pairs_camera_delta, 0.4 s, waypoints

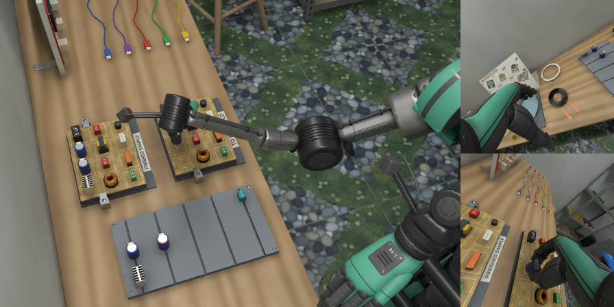R -127 -48 1305, -1 59 81, -2 -81 59, 17, tips 15 30 124, 24 62 125, 6 63 125, -10 43 56, -22 42 51. L 196 210 870, 0 59 81, 87 -39 29, 96, tips 15 12 123, 21 -106 124, 4 -106 125, -13 -107 122, -28 -104 102. Base. Camera 1104, 1 -59 -81

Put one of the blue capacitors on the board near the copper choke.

R: position x=+0 y=+3 z=+5 rotation rx=+0.0 ry=+3.0 rz=+4.0 grip=-14 thumb thumb_x=+1 thumb_y=+13 thumb_z=-4 index index_x=-1 index_y=-6 index_z=-2 middle middle_x=+0 middle_y=-6 middle_z=-2 ring ring_x=+0 ring_y=+0 ring_z=+0 little little_x=+1 little_y=-1 little_z=+1 | L: position x=+0 y=+0 z=+0 | base forward=+0 left=+0 turn_left=+0.0
